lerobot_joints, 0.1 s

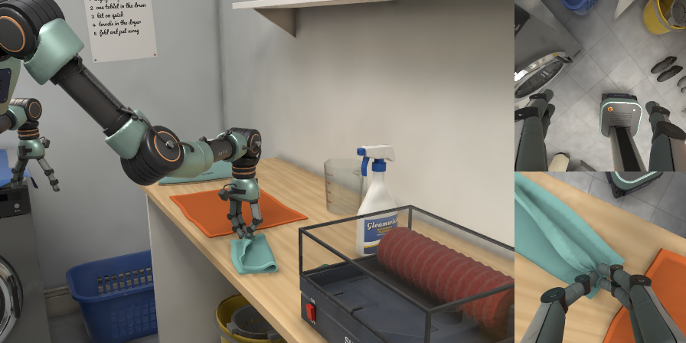R joints 16 32 70 31 -89 -80, 482 -475 835, 0 1 -100, 35 94 1, 0, tips 0 -11 146, 12 4 147, -12 5 146. L joints 24 0 79 0 -104 90, 544 237 889, 0 0 -100, 0 -100 0, 126, tips 0 75 145, 12 -74 147, -12 -74 147. Torso joints 810. Camera -739 -962 1352, 91 33 -26, 34 -94 -3
{"right_j1.pos": 15.8, "right_j2.pos": 31.6, "right_j3.pos": 69.9, "right_j4.pos": 31.1, "right_j5.pos": -88.6, "right_j6.pos": -80.2, "right_grip.pos": 0, "right_thumb_x.pos": 0.0, "right_thumb_y.pos": -11.0, "right_thumb_z.pos": 145.9, "right_index_x.pos": 11.5, "right_index_y.pos": 4.4, "right_index_z.pos": 147.0, "right_middle_x.pos": -11.5, "right_middle_y.pos": 4.8, "right_middle_z.pos": 146.4, "left_j1.pos": 24.1, "left_j2.pos": 0.0, "left_j3.pos": 79.5, "left_j4.pos": 0.0, "left_j5.pos": -103.6, "left_j6.pos": 90.0, "left_grip.pos": 100, "left_thumb_x.pos": 0.0, "left_thumb_y.pos": 75.2, "left_thumb_z.pos": 145.4, "left_index_x.pos": 11.5, "left_index_y.pos": -74.1, "left_index_z.pos": 146.5, "left_middle_x.pos": -11.5, "left_middle_y.pos": -74.1, "left_middle_z.pos": 146.5, "t1.pos": 809.9}

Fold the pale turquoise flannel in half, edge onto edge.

{"right_j1.pos": 16.8, "right_j2.pos": 31.3, "right_j3.pos": 68.7, "right_j4.pos": 30.6, "right_j5.pos": -88.4, "right_j6.pos": -80.7, "right_grip.pos": 0, "right_thumb_x.pos": 0.0, "right_thumb_y.pos": -5.1, "right_thumb_z.pos": 143.7, "right_index_x.pos": 11.5, "right_index_y.pos": -0.5, "right_index_z.pos": 145.0, "right_middle_x.pos": -11.5, "right_middle_y.pos": 0.9, "right_middle_z.pos": 145.1, "left_j1.pos": 24.1, "left_j2.pos": 0.0, "left_j3.pos": 79.5, "left_j4.pos": 0.0, "left_j5.pos": -103.6, "left_j6.pos": 90.0, "left_grip.pos": 100, "left_thumb_x.pos": 0.0, "left_thumb_y.pos": 75.2, "left_thumb_z.pos": 145.4, "left_index_x.pos": 11.5, "left_index_y.pos": -74.1, "left_index_z.pos": 146.5, "left_middle_x.pos": -11.5, "left_middle_y.pos": -74.1, "left_middle_z.pos": 146.5, "t1.pos": 809.9}
